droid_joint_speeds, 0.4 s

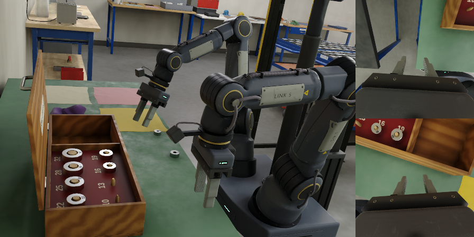R joints -48 4 -35 112 -16 46 -4, 440 -163 141, 38 17 -91, 39 -92 0, 44. L joints 7 8 0 84 -20 86 -7, 417 356 193, 1 0 -100, -1 -100 0, 46. Torso joints 424. Base. Camera 715 956 616, -32 -88 -37, -95 29 12

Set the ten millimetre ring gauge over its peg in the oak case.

[0.12, -0.50, -0.06, 0.21, -0.29, 0.23, -0.07, 0.60, 0.00, 0.00, 0.00, 0.00, 0.00, 0.00, 0.00, 0.58, 0.000, 0.000, 0.000, 0.000]
